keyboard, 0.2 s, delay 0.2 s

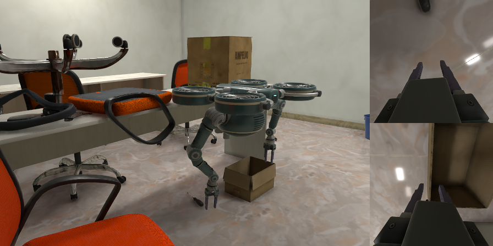R 608 828 2019, -1 100 -1, -67 0 74, 40. L 150 988 1663, -4 99 13, 96 0 29, 46. Camera 1075, 0 25 97, 100 1 0

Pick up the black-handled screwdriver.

R> d1
